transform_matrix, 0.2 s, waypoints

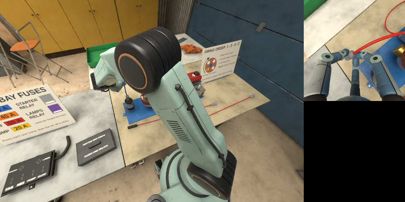R 585 217 177, 58 -29 -76, -79 -40 -45, 11, tips 0 -23 149, 8 6 146, -4 7 143. Base. Head -20 55. Camera 38 185 697, 54 -20 -82, -34 -94 0
matrix: 0.176 -0.795 0.581 0.585 -0.868 -0.404 -0.290 0.217 0.465 -0.454 -0.760 0.177; gripper: 0.011; thumb: 0.000 -0.023 0.149; index: 0.008 0.006 0.146; middle: -0.004 0.007 0.143
base: 0.000 0.000 0.000
head: -0.348 0.959

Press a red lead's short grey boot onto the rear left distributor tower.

matrix: 0.106 -0.875 0.473 0.578 -0.852 -0.325 -0.410 0.195 0.513 -0.360 -0.780 0.185; gripper: 0.000; thumb: 0.000 -0.002 0.139; index: -0.006 -0.005 0.135; middle: 0.009 -0.010 0.130
